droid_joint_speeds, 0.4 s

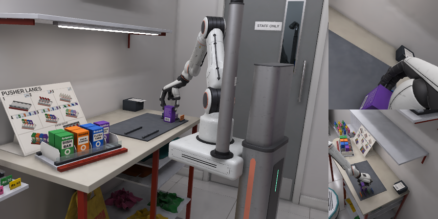R joints 42 22 106 39 40 -92, 573 -322 101, 0 0 -100, 100 5 0, 57, tips 22 26 177, 34 105 178, 9 105 178, -14 57 94, -30 55 85. Torso joints 541. Base. Camera -583 1188 513, 61 -76 -22, -77 -63 5

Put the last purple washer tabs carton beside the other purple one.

[0.00, 0.00, 0.00, 0.00, 0.00, 0.00, 0.71, 0.001, 0.021, -0.003, -0.002, -0.010, -0.002, 0.000, -0.008, -0.002, 0.000, 0.000, -0.010, 0.001, 0.001, -0.010, 0.000, 0.000, 0.000, 0.000]
